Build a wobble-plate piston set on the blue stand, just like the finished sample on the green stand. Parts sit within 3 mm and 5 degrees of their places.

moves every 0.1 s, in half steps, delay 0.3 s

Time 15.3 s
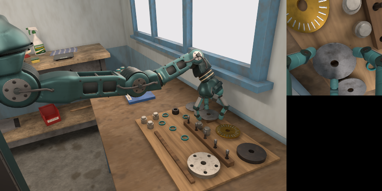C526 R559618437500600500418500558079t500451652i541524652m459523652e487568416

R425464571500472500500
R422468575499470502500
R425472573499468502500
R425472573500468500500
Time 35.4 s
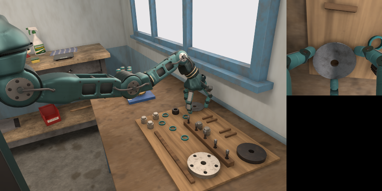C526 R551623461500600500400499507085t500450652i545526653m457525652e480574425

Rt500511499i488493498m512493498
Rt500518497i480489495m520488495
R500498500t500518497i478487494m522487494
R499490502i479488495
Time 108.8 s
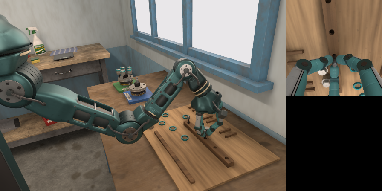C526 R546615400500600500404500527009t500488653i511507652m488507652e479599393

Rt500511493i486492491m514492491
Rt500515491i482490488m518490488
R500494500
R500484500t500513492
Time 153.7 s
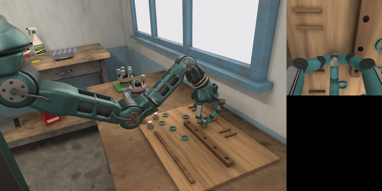C526 R551618424500600500401500516016t500484652i514508651m487508651e480593405

Rt500499500i501500500m499500500
Rt500498500i501501500m499501500
Ri502501500m498501500
Rt500497500i502501500m498501500
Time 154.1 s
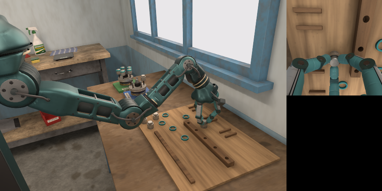C526 R551618424500600500401500516019t500482652i516509652m485508652e480593405

Rt500492500i507504500m492504500
Rt500491500
Rt500495500
Rm497502501
Ri501500501
hold
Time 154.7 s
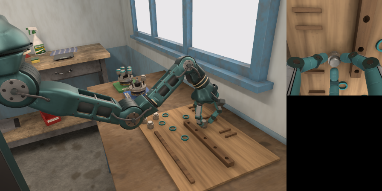C526 R551619424500600500401500516032t500475652i521512652m480512652e480593405

hold
R500510500
R500518500
R500514500
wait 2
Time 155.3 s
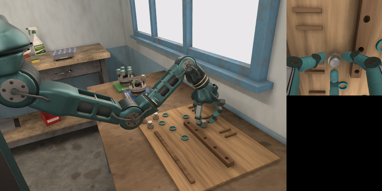C526 R551619424500600500401500516037t500473652i523513653m477514653e480593405

Rt500502500i497498500m503498500
Rt500504500i495497500m505497500
Rt500504500
Rt500504500i495497500m505497500
Rt500504500i495497500m505497500
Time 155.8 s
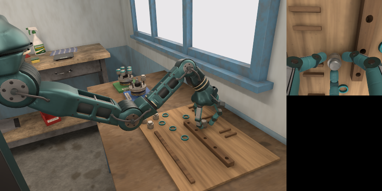C526 R551621424500600500401500516035t500474652i522513653m478513653e479594405

Rt500504501i495497500m505497500
Rt500502499i496498498m504498498
Rt500507496i490494494m510494494
R500502500t500511494i484491490m515491491
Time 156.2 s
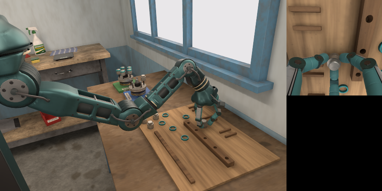C526 R551621424500600500401500516025t500478653i518510654m482510653e479594405

Rt500513494i483490490m517490490
R500498500m516491491
R498490499
R497480503
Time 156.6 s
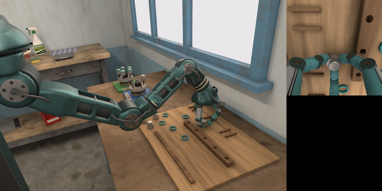C526 R551621424500600500401500516022t500479652i516509652m483510652e479594405

R485472517500498500500
R471470530500496500500
R457468547500494500500
R445468558499494502500
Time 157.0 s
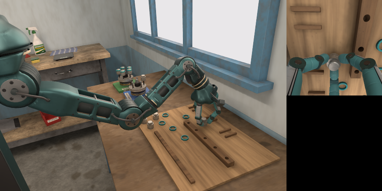C526 R551619424500600500401500516022t500479652i516509652m484509652e480593405

R437468568499492502500
R431468573500490500500
R428468576500488500500
R426470578499488502500
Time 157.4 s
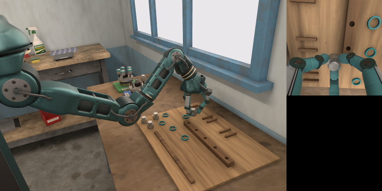C526 R541612435500600500401500512022t500479652i516509652m484509652e477593411

R426470578499486502500
R426472576500486500500
R426474576500486500500
R428474578500486500500
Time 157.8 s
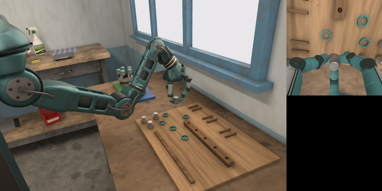C526 R525605452500600500400500503022t500480652i516509652m484509652e471593422

R428474578501486502500
R426476578501486502500
R426476578500486500500i485491492
R426478578500486500500
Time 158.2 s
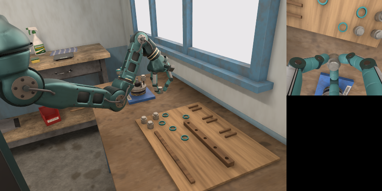C526 R510599469501600500400501492022t500480652i516509652m484509652e463590433

R426478578500486500500
R426480578502484501500
R431484575502486501500
R437490566500486500500
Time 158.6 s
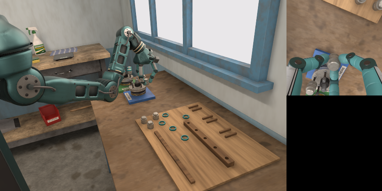C526 R494594487500600500402500481022t500480652i516509652m484509652e454585443

R452496549500490500500
R469502531502492501500
R488504515
R497502503i485490492m515490492
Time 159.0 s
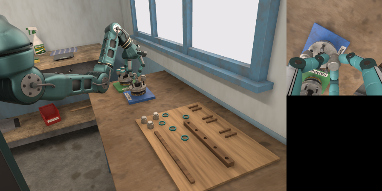C526 R479591502500600499404500471022t500480652i516509652m484509652e444578451

Rm515490492
Rm515490492
R501502498m515490491
R501510496m515490491
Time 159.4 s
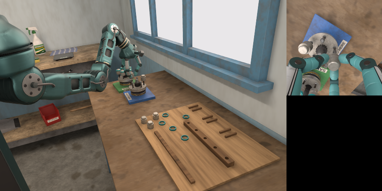C526 R477592506500600500405500468022t500480652i516509652m484509652e442577453

R502518494m515490491
R501522496i485490492m515490492
R500520500i485490492m515490492
R500518500i485490492m515490492
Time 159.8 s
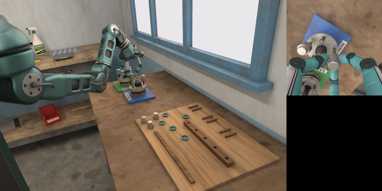C526 R477593505500600500405500468022t500480652i516509652m484509652e442578453

R500516500m515489491
R500516500m515489491
R500516500m515489491
R500510500m515489491
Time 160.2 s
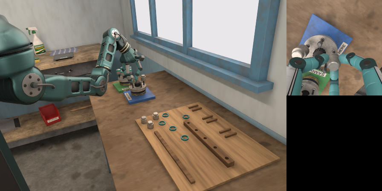C526 R477598505500600500405500468022t500480652i516509652m484509652e441581451

Rm515489491
Ri485490492m515489492
Ri485490492m515489492
Rt500509496i489492494m511492494
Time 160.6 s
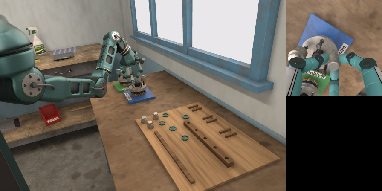C526 R477600505500600500405500468022t500480652i516509652m484509652e441583450

Rt500503499i496497498m504497498
Rt500499500i501500500m499500500
Rt500499500i501501500
Rt500498500i501501500m499501500
Rt500498500i502501500m498501500
Rt500497500i502501500
Rt500498500
Rt500499500i503502500m498501500
Rm498501500
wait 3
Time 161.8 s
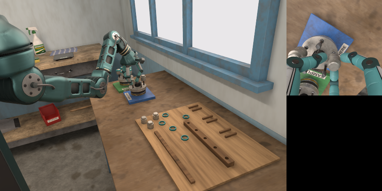C526 R477600505500600500405500468031t500475652i520512653m480511653e441583450

R500496500
R500484500e500484500
R501470498e500468500
R501458498e500456500
R501450498e501450502
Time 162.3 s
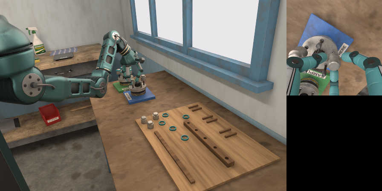C526 R477600505500600500405500468034t500475652i522513653m479512653e441583451

R500442500e501444504
R500446500e501448504
R500456500e499454502
R500458500e500456500
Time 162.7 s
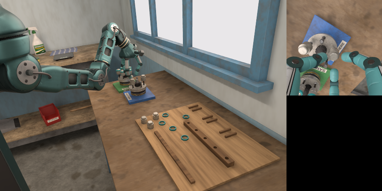C526 R477590505500600500405500468034t500475652i522513653m479512653e441574451

R500456500e500456500
R500458500e500456500
R500462500e498460499
R498474499e499468498
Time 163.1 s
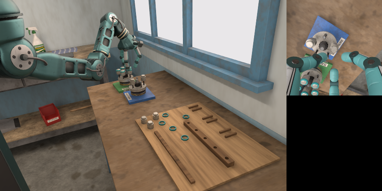C526 R477579505500600500405500468034t500475652i522513653m479512653e441564451

R498488499
R500498500
hold
hold
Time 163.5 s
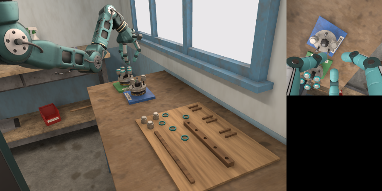C526 R477572505500600500405500469034t500475652i522513653m479512653e441555451

hold
R506502479500504500500t500498500i501501500m498501500
R511508457500510500500
R519522437498516499500
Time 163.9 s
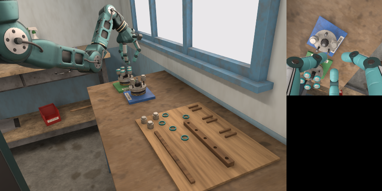C526 R477572505500600500405500468034t500475652i522513653m479512653e441555450

R522538423498520499500
R524548415499522502500
R525552412499520502500
R528554410498520499500
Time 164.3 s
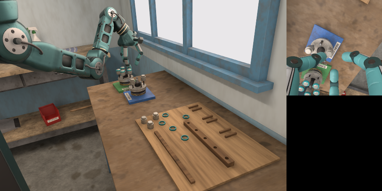C526 R480576495501600500403501477037t500473652i523513653m477513653e442561447

R527554412498520499500
R525554412498522499500
R525552412498524499500
R525552412500528500500
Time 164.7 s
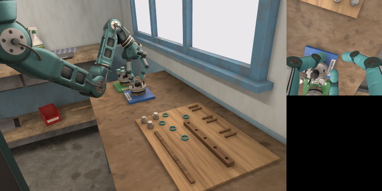C526 R485587475500600500400500492037t500473652i523513653m477513653e444575435

R525550412500530500500
R526548410498532499500
R525546412498534501500
R524538415498534501500
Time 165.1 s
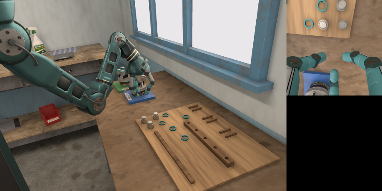C526 R490599456500600501401500512037t500473652i523513653m477513653e444586421

R522530423498530499500
R517524442500520500500
R511520466500512500500
R504510485
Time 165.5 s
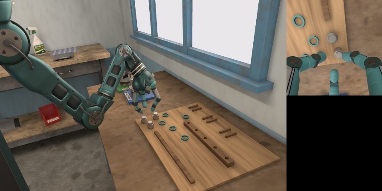C526 R495608437500600500407500536037t500473652i523513653m477513653e443593409

hold
R500500500
hold
R500502500
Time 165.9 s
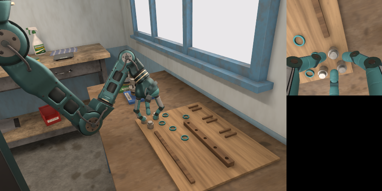C526 R497611430500600500410500544037t500473652i523513653m477513653e442595404

R502518501
R502536501
R502542501
R502538501
R500524500
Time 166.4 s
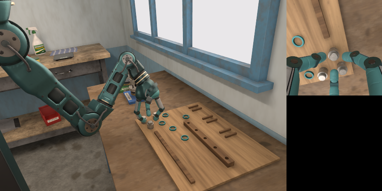C526 R497614430500600500410500543037t500473652i523513653m477513653e442595403

hold
hold
hold
Rt500504500i495497500m505497500
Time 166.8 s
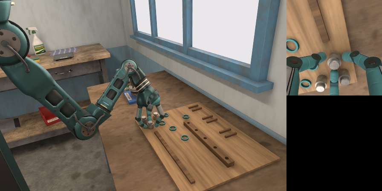C526 R497621430500600500410500543037t500473652i523513653m477513653e439597401

hold
Rt500504500i495497500m505497500
Rt500504501i495497500m505497500
Rt500504501i495497500m505497500
Rt500501500i499499500m505497500
Rt500504498i495497497m505497497
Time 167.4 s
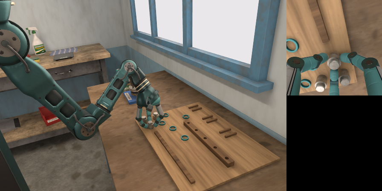C526 R497621430500600500410500543028t500477652i519511653m481511653e439597401

Rt500509495i488493493m511494493
Rt500513494i484491491m514492491
Rt500510496i488493494m511493494
R500494500t500509496i488493494
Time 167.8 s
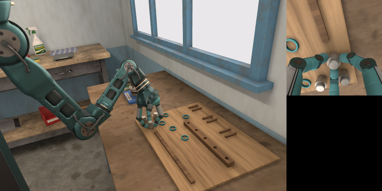C526 R497621430500600500410500543025t500478653i518510653m484509654e439597401

R500486500
R500474506500498500500i487492494
R500464516500494500500
R502456533500486500500t500510496i487492493m512493494
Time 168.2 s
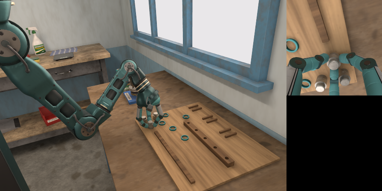C526 R497620430500600500410500543022t500479652i517510652m484509652e439597401

R501454552500480500500i487492493
R500454570500474500500i486491493
R497456584500468500500t500511495
R495458592500464500500i486491492m513492493
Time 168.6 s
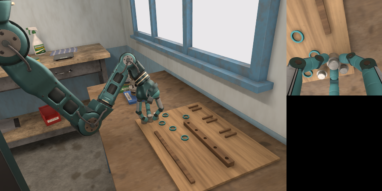C526 R497613434500600500408500539022t500479652i517510653m484509652e442595405

R494458594502464501500i486491492
R491462597502466501500t500512495i485491492
R489464598502466501500i484490491m514492492
R485468597502466499500t500513494i484490491m515491492
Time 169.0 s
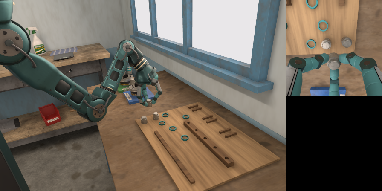C526 R497604451500600499401500517022t500479652i517510653m484509652e446588416

R483470597502466499500i484490491
R480472598500466500500i484490491
R478474598500468500500
R477478595502470501500
